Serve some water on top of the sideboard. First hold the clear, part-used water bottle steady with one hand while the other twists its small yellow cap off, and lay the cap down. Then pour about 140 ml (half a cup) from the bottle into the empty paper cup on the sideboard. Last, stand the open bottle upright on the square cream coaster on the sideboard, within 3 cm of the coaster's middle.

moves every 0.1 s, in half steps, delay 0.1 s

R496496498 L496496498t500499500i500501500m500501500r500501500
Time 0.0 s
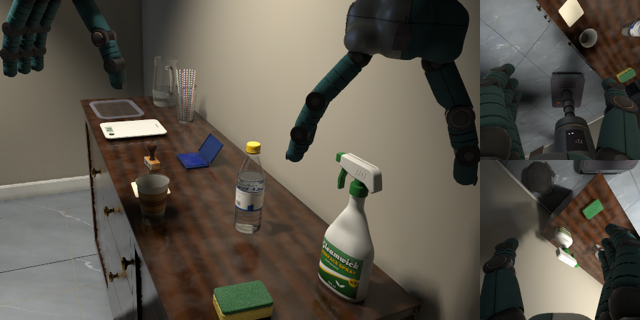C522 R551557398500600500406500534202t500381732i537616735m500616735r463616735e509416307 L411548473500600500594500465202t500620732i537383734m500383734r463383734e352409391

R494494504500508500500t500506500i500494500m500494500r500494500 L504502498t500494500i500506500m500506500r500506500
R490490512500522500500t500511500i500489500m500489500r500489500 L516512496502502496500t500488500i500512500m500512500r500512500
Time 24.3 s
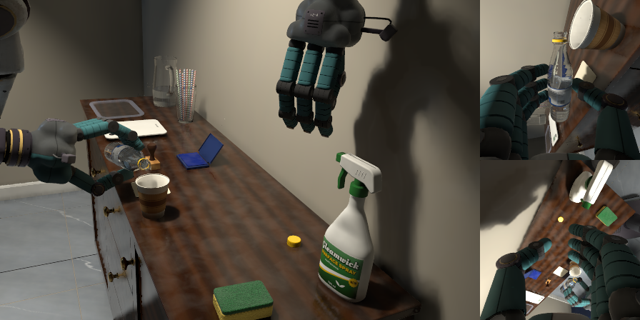C522 R538562457500600500447500415040t500465732i537532734m500533735r463533735e511459348 L430611506581526553489595470051t500541731i537463734m500462734r463462734e410508399

L498488498508500504500
L498490498504500502500
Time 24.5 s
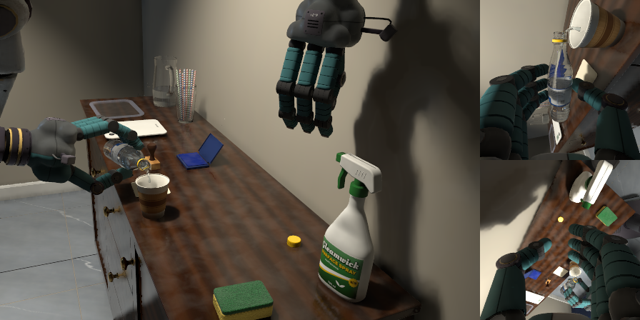C522 R538562457500600500447500415040t500465732i537532734m500533735r463533735e511459348 L429610506580526554486595474051t500541731i537463734m500462734r463462734e411508398

L498492498504500502500
hold
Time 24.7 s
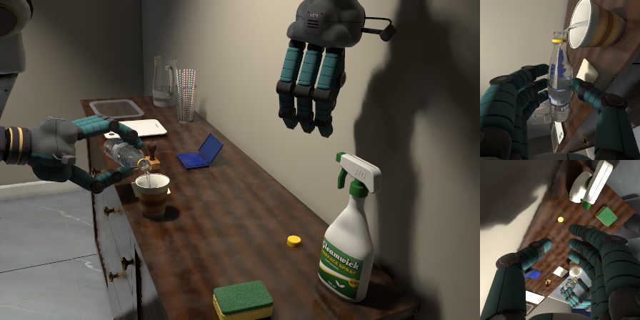C522 R538562457500600500447500415040t500465732i537532734m500533735r463533735e511459348 L430609505580526554485596475051t500541731i537463734m500462734r463462734e411507397

hold
L496494498502500500500
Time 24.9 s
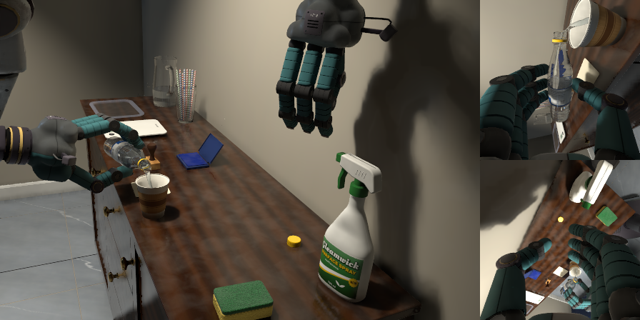C522 R538562457500600500447500415040t500465732i537532734m500533735r463533735e511459348 L430609506579526555485596476051t500541731i537463734m500462734r463462734e412507397

L496492498
hold
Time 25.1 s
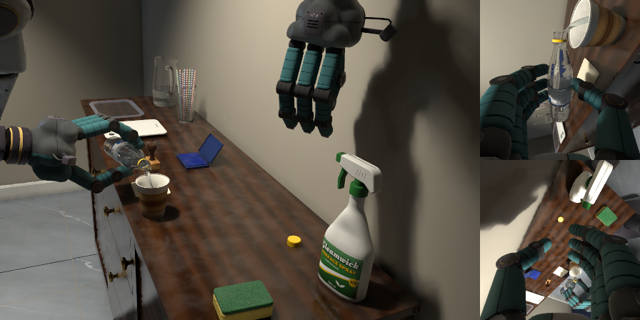C522 R538562457500600500447500415040t500465732i537532734m500533735r463533735e511459348 L430609506579526555485596477051t500541731i537463734m500462734r463462734e412508397

L498492498502500502500
hold
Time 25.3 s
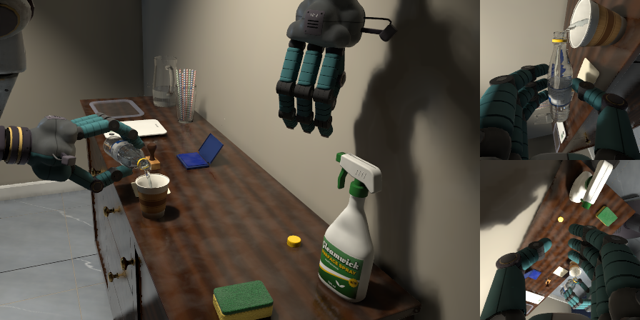C522 R538562457500600500447500415040t500465732i537532734m500533735r463533735e511459348 L430609505579526555485596477051t500541731i537463734m500462734r463462734e412507397

hold
L498494498502500500500
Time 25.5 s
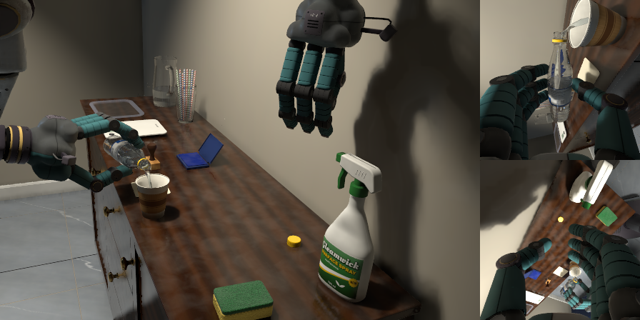C522 R538562457500600500447500415040t500465732i537532734m500533735r463533735e511459348 L430608505579526555484596477051t500541731i537463734m500462734r463462734e412507396

hold
L498492498502500502500
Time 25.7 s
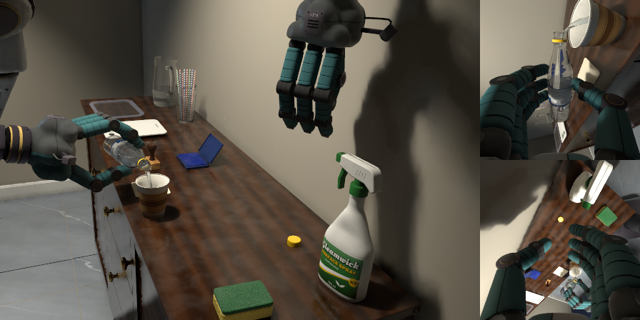C522 R538562457500600500447500415040t500465732i537532734m500533735r463533735e511459348 L430608506579526555484596478051t500541731i537463734m500462734r463462734e412507396

hold
L498492498502500502500
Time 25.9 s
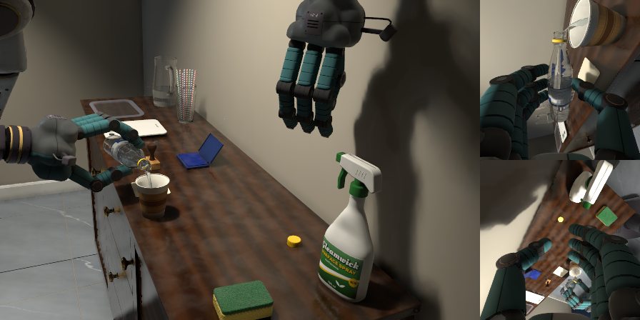C522 R538562457500600500447500415040t500465732i537532734m500533735r463533735e511459348 L430608505579526555483596478051t500541731i537463734m500462734r463462734e413507396

hold
L498494500502500500500
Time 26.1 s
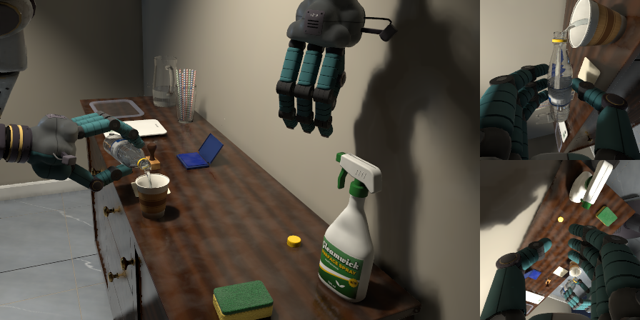C522 R538562457500600500447500415040t500465732i537532734m500533735r463533735e511459348 L430608505579527555482596479051t500541731i537463734m500462734r463462734e413507396

hold
hold
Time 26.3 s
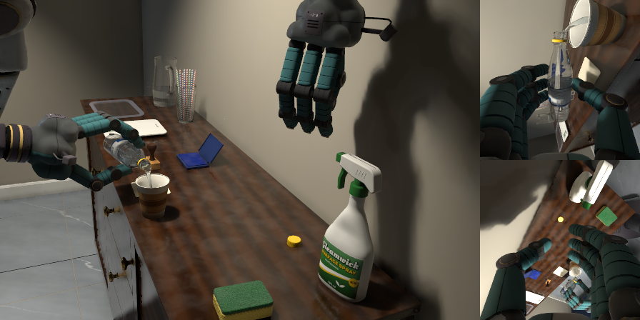C522 R538562457500600500447500415040t500465732i537532734m500533735r463533735e511459348 L430608506579527556482596479051t500541731i537463734m500462734r463462734e413507396

hold
hold
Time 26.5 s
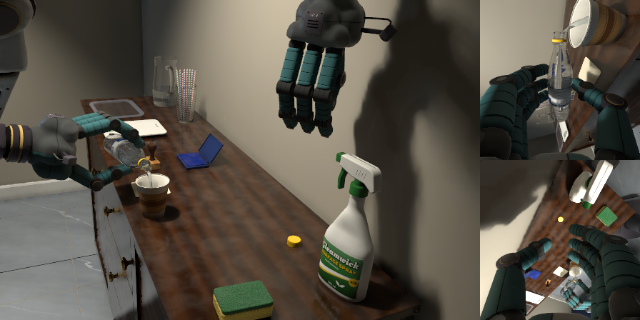C522 R538562457500600500447500415040t500465732i537532734m500533735r463533735e511459348 L430608506579526556482596479051t500541731i537463734m500462734r463462734e413507396

hold
hold
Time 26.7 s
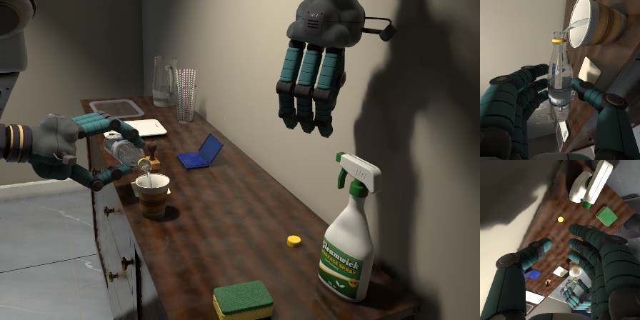C522 R538562457500600500447500415040t500465732i537532734m500533735r463533735e511459348 L430608506579526556482596479051t500541731i537463734m500462734r463462734e413507396

hold
hold
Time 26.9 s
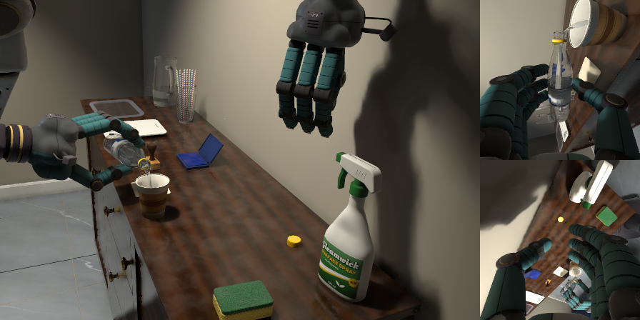C522 R538562457500600500447500415040t500465732i537532734m500533735r463533735e511459348 L430608506579526556482596479051t500541731i537463734m500462734r463462734e413507396

hold
hold
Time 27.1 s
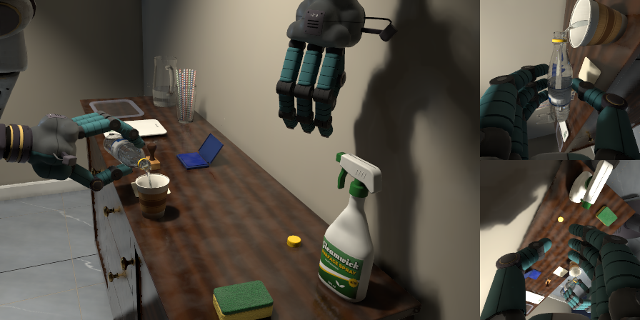C522 R538562457500600500447500415040t500465732i537532734m500533735r463533735e511459348 L430608506579526556482596479051t500541731i537463734m500462734r463462734e413507396

hold
hold
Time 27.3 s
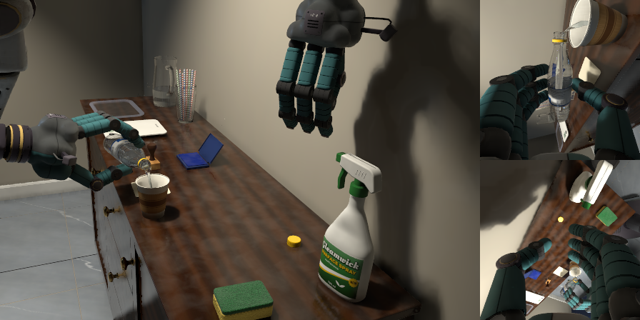C522 R538562457500600500447500415040t500465732i537532734m500533735r463533735e511459348 L430608506579526556482596479051t500541731i537463734m500462734r463462734e413507396

hold
hold
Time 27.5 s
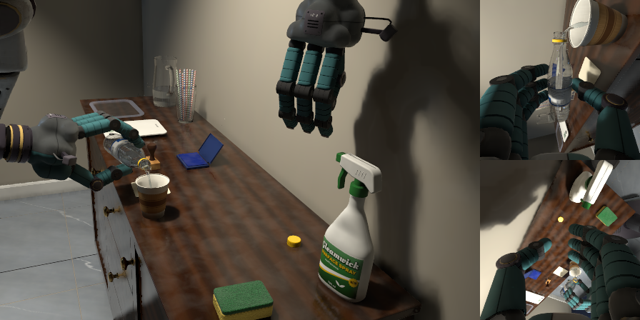C522 R538562457500600500447500415040t500465732i537532734m500533735r463533735e511459348 L430608506579526556482596479051t500541731i537463734m500462734r463462734e413507396

hold
hold
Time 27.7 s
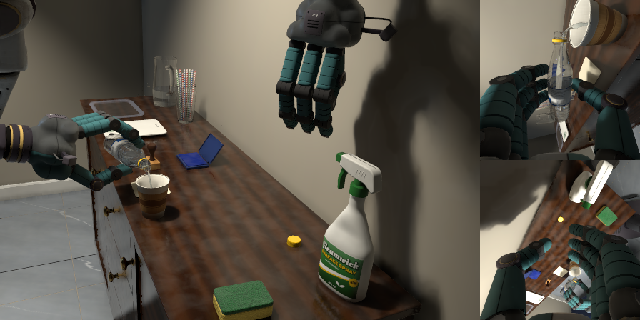C522 R538562457500600500447500415040t500465732i537532734m500533735r463533735e511459348 L430608506579526556482596479051t500541731i537463734m500462734r463462734e413507396

hold
hold
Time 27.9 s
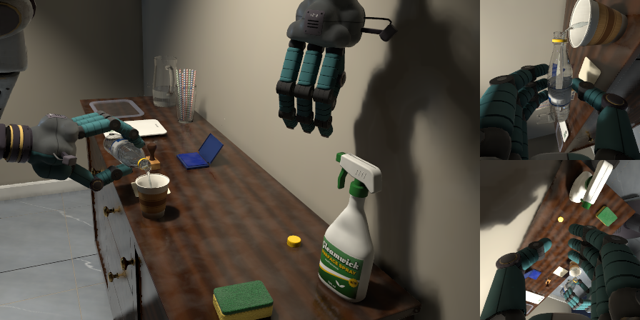C522 R538562457500600500447500415040t500465732i537532734m500533735r463533735e511459348 L430608506579526556482596479051t500541731i537463734m500462734r463462734e413507396

hold
hold
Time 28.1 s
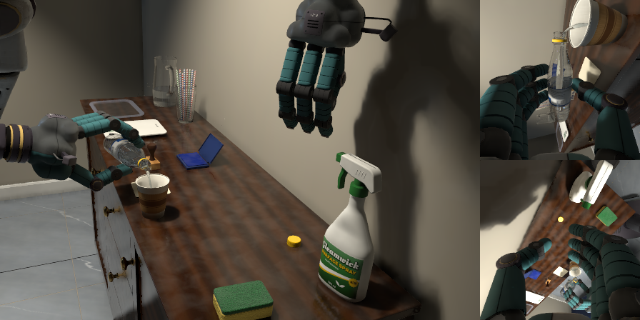C522 R538562457500600500447500415040t500465732i537532734m500533735r463533735e511459348 L430608506579526556482596479051t500541731i537463734m500462734r463462734e413507396

L496494498502500500500
hold
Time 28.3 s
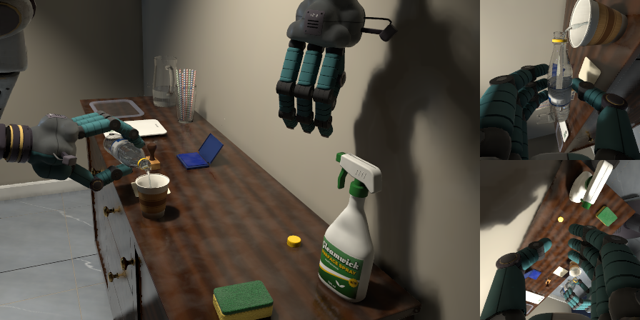C522 R538562457500600500447500415040t500465732i537532734m500533735r463533735e511459348 L430608506579526556482596479051t500541731i537463734m500462734r463462734e413507396

L498494498
hold
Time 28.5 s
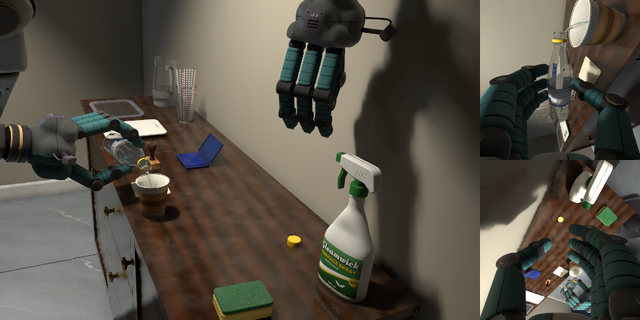C522 R538562457500600500447500415040t500465732i537532734m500533735r463533735e511459348 L430608506579526556482596480051t500541731i537463734m500462734r463462734e413507396

L498494498
hold
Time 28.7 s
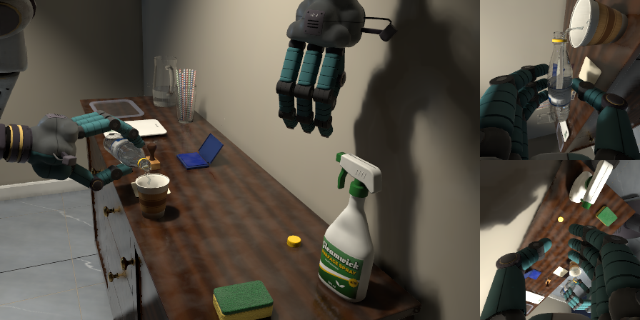C522 R538562457500600500447500415040t500465732i537532734m500533735r463533735e511459348 L430608506579526556482596480051t500541731i537463734m500462734r463462734e413507396

hold
hold
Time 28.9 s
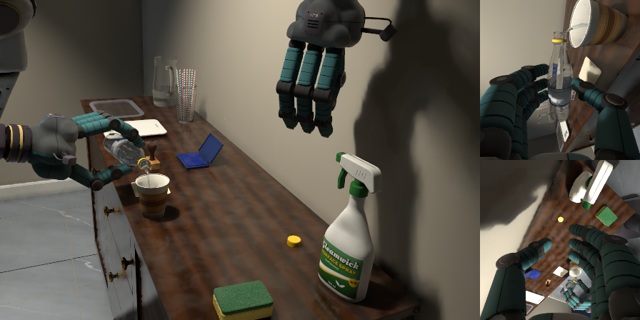C522 R538562457500600500447500415040t500465732i537532734m500533735r463533735e511459348 L430607506579526556482596480051t500541731i537463734m500462734r463462734e413507396

hold
L498494498502500502500
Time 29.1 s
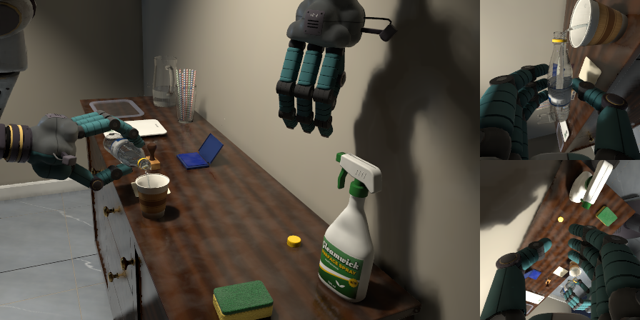C522 R538562457500600500447500415040t500465732i537532734m500533735r463533735e511459348 L430607506579526556482596480051t500541731i537463734m500462734r463462734e413507396

hold
hold
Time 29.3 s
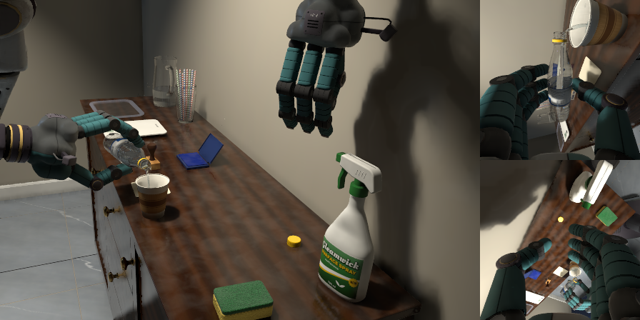C522 R538562457500600500447500415040t500465732i537532734m500533735r463533735e511459348 L430607506579526556482596480051t500541731i537463734m500462734r463462734e413507395

hold
hold
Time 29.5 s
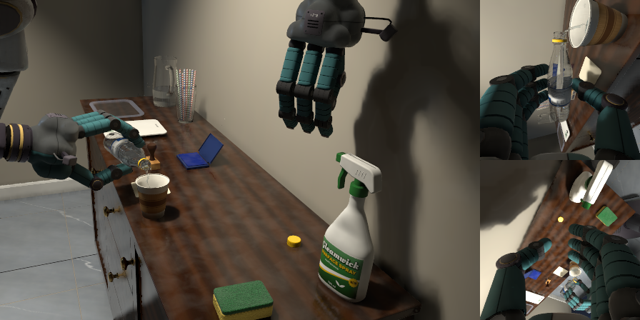C522 R538562457500600500447500415040t500465732i537532734m500533735r463533735e511459348 L430607505579526556481596480051t500541731i537463734m500462734r463462734e413507395

L496496498
L496498498498500498500
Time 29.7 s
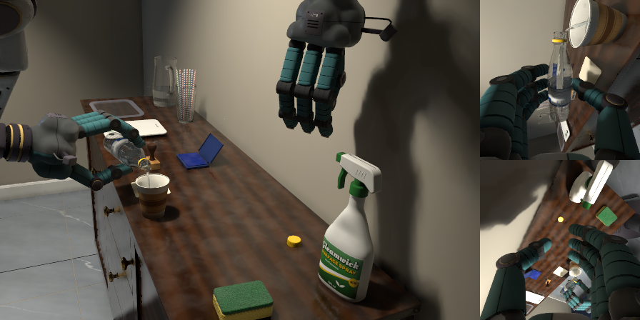C522 R538562457500600500447500415040t500465732i537532734m500533735r463533735e511459348 L430607505579526556481596480051t500541731i537463734m500462734r463462734e413507395

L496510500488500490500e480514517
L496520500475500483500e465522529
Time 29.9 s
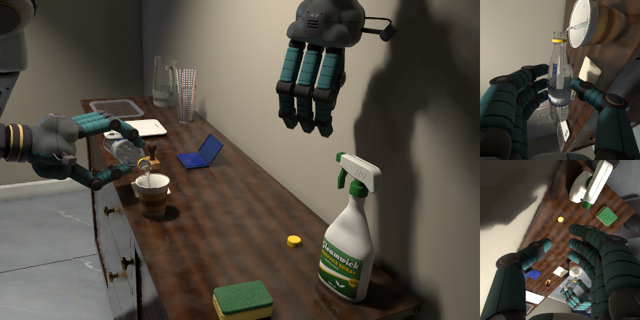C522 R538562457500600500447500415040t500465732i537532734m500533735r463533735e511459348 L430608505579527556482596480051t500541731i537463734m500462734r463462734e413507396

L496524498471500479500
L498518496471500479500
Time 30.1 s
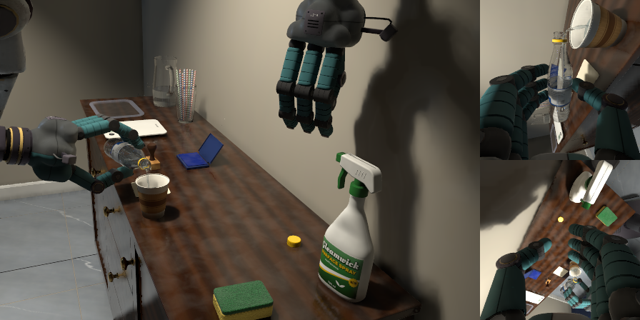C522 R538562457500600500447500415040t500465732i537532734m500533735r463533735e511458348 L430610506580526553488595471051t500541731i537463734m500462734r463462734e410508398

L496508496478500485500
L496492498484500488500
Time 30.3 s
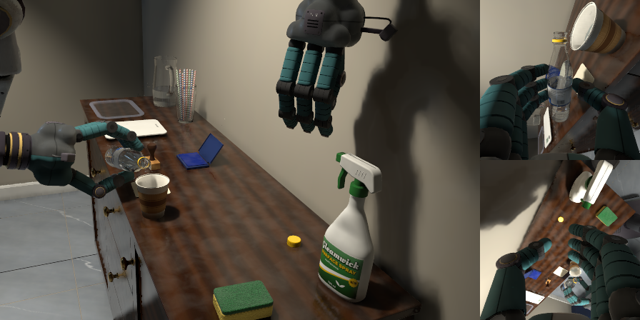C522 R538562457500600500447500415040t500465732i537532734m500533735r463533735e511458348 L430613505583524550498591459051t500541731i537463734m500462734r463462734e404509403

L498482500480502489500
L496482502476502485500
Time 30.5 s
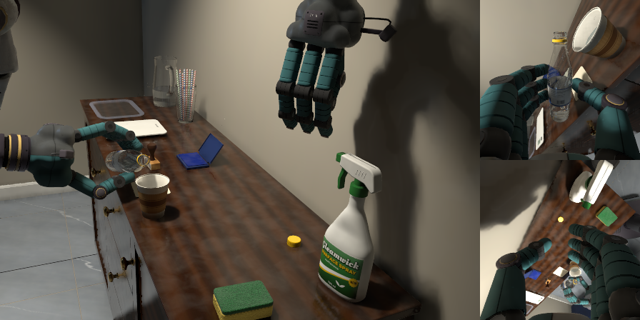C522 R538562457500600500447500415040t500465732i537532734m500533735r463533735e511458348 L430613505584523549501589455051t500541731i537463734m500462734r463462734e403508404

L496476506473500481500e469494525
L494474506471500481500e471498523
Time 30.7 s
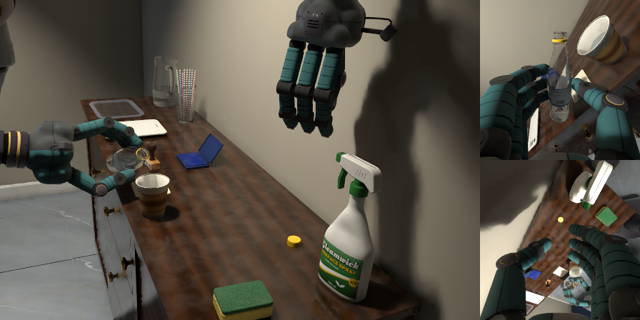C522 R538562457500600500447500415040t500465732i537532734m500533735r463533735e511458348 L430611506586522546508583445051t500541731i537463734m500462734r463462734e399506407

L494470508471502481500e463494527
L496466512473502481500e461492527
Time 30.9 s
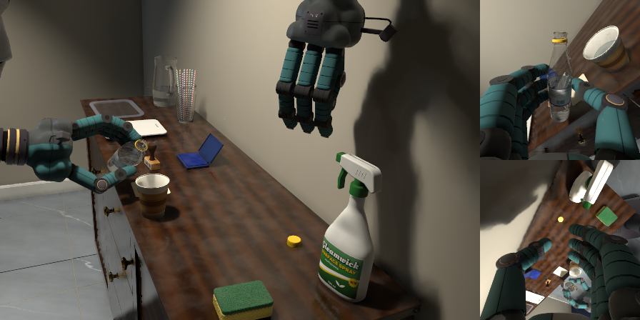C522 R538562457500600500447500415040t500465732i537532734m500533735r463533735e511459348 L430608506587521544515575435051t500541731i537463734m500462734r463462734e395504410

L496466512473502481500
L496464512471502481500
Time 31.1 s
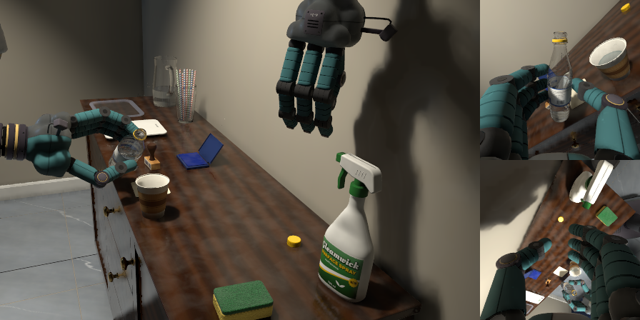C522 R538562457500600500447500415040t500465732i537532734m500533735r463533735e511458348 L430606508589519542519569430051t500541731i537463734m500462734r463462734e393503411

L496464514471502481500
L498466514473502479500
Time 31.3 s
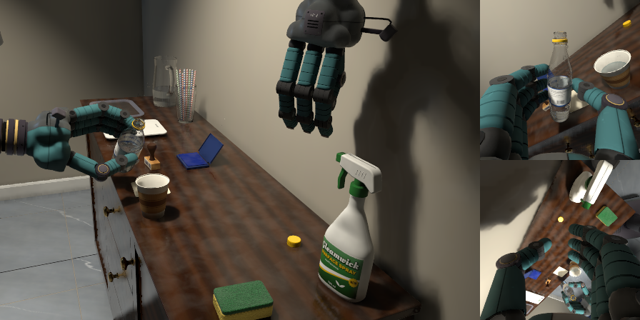C522 R538562457500600500447500415040t500465732i537532734m500533735r463533735e511459348 L430602509590517540523559422051t500541731i537463734m500462734r463462734e389502414

L502472514473502481500
L506474512471504481500e468514515
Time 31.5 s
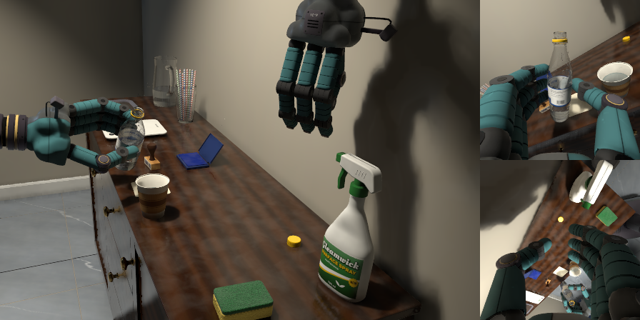C522 R538562457500600500447500415040t500465732i537532734m500533735r463533735e511459348 L430598511592513537528545415051t500541731i537463734m500462734r463462734e383500417

L510478510471504481500
L512486508471504481500t500478494
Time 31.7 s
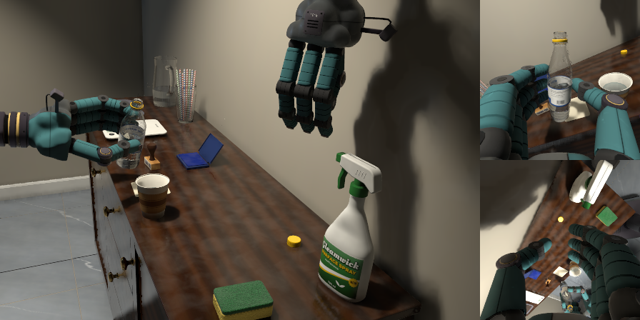C522 R538562457500600500447500415040t500465732i537532734m500533735r463533735e511458348 L431596512593511535529536411051t500541731i537463734m500462734r463462734e382501417

L516492508471506483500
L518500507473506483500
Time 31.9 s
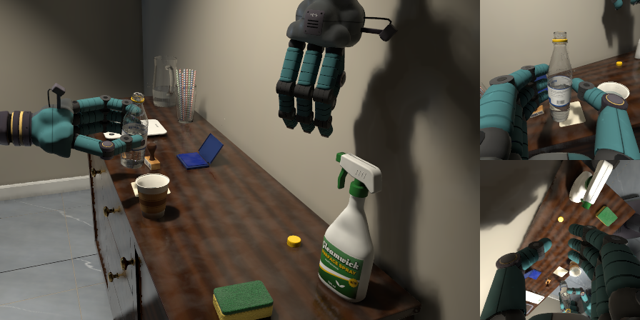C522 R538562457500600500447500415040t500465732i537532734m500533735r463533735e511458348 L433595513594507532530523407051t500541731i537463734m500462734r463462734e378502419

L518516509478504485500
L514530510484502488500
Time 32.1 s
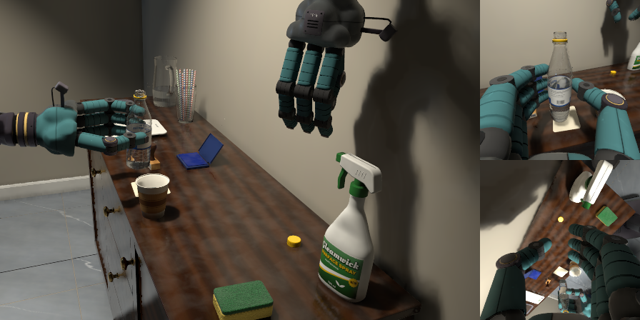C522 R538562457500600500447500415040t500465732i537532734m500533735r463533735e511458348 L435595514596504528528511405051t500541731i537463734m500462734r463462734e375506420

L510536506490500492500
L504530504
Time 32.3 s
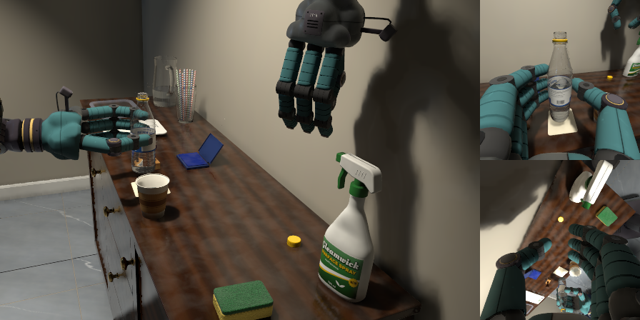C522 R538562457500600500447500415040t500465732i537532734m500533735r463533735e511458348 L438600516597501526526502403051t500540731i537463734m500462734r463462734e369516421

L500516500
hold
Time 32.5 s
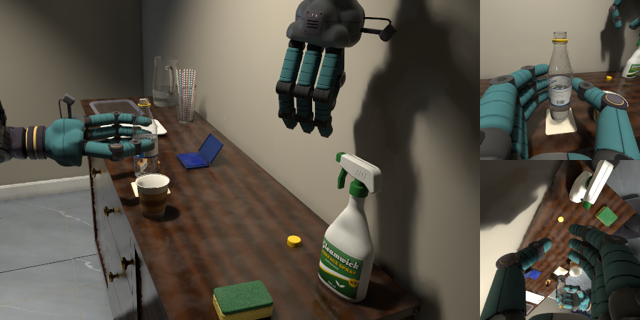C522 R538562457500600500447500415040t500465732i537532734m500533735r463533735e511458348 L438603516597500526526500403051t500540731i537463734m500462734r463462734e368518421

L500496498500498502500
hold
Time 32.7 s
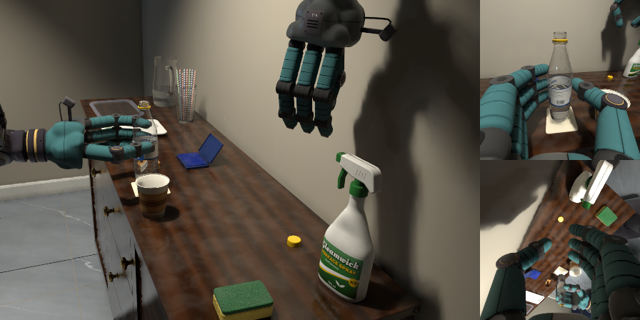C522 R538562457500600500447500415040t500465732i537532734m500533735r463533735e511458348 L438604516596500527527501404051t500540731i537463734m500462734r463462734e368518421

L498496498
hold
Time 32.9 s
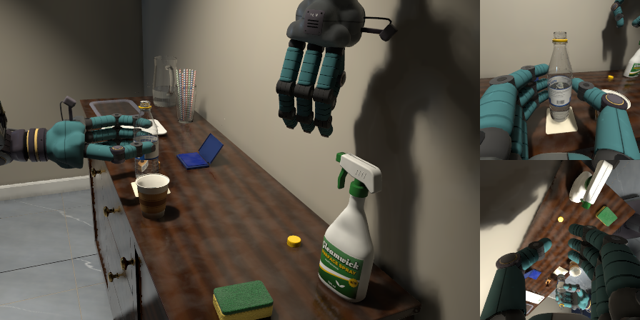C522 R538562457500600500447500415040t500465732i537532734m500533735r463533735e511458348 L438603517596501527527501404051t500540731i537463734m500462734r463462734e369518420

hold
hold
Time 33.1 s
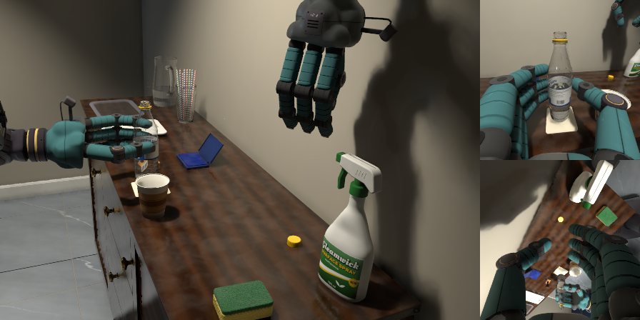C522 R538562457500600500447500415040t500465732i537532734m500533735r463533735e511458348 L438604517596501527527501404051t500540731i537463734m500462734r463462734e369518421

hold
L500502496
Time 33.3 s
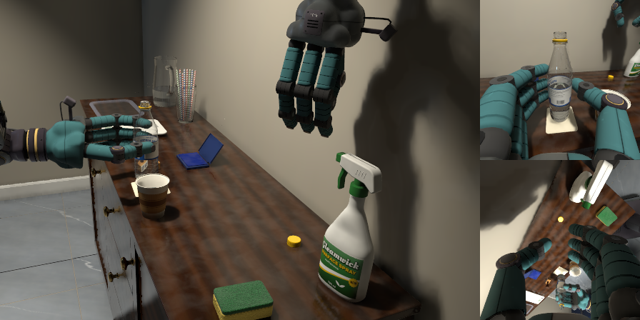C522 R538562457500600500447500415040t500465732i537532734m500533735r463533735e511458348 L438604517596501527527501404051t500540731i537463734m500462734r463462734e369518421

L502510496
L504518496498500498500
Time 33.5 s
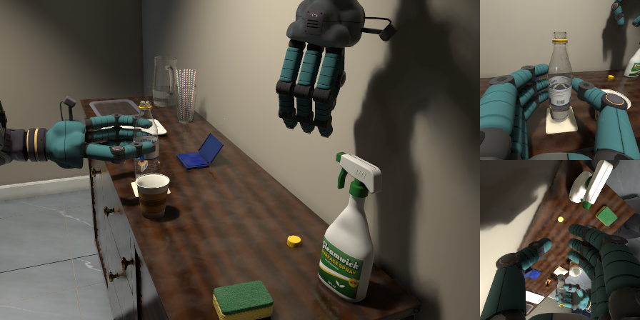C522 R538562457500600500447500415040t500465732i537532734m500533735r463533735e511458348 L438604517596501527527501404051t500540731i537463734m500462734r463462734e369518420

L504520498
L502516498
